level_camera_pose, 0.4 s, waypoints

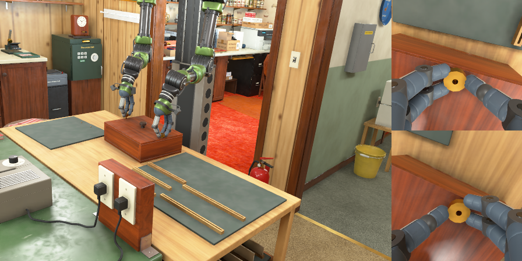R -290 553 1719, 0 100 0, 28 0 96, 16, tips 0 -17 145, 12 16 146, -12 17 146. L -98 561 1507, 0 100 0, -60 0 -80, 15, tips 0 17 145, 12 -16 146, -12 -15 147. Base. Camera 675, 3 34 94, 100 -9 0
R427638680500600500528500596016t500500500i500500500m500500500 L475640627500600500440500420015t500500500i500500500m500500500 B500500500

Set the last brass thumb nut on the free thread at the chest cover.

R427641680500600500528500596001t500509497i500491497m500493498 L475641627499600500440500420001t500490496i500508497m500508497
